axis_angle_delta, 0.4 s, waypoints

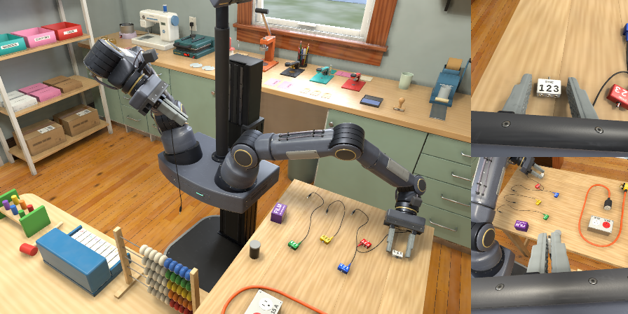R 379 206 445, -39 68 -62, 87 50 0, 4. L 13 749 18, 79 19 -57, 24 -97 0, 44. Camera 899 762 836, -67 -50 -56, -61 79 2

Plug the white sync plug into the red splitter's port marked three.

right position: 0.0 0.0 0.0; gripper: 0.0
left position: -0.3 -0.4 2.1; rotation: -0.02 0.01 -1.00 2.5; gripper: 4.7
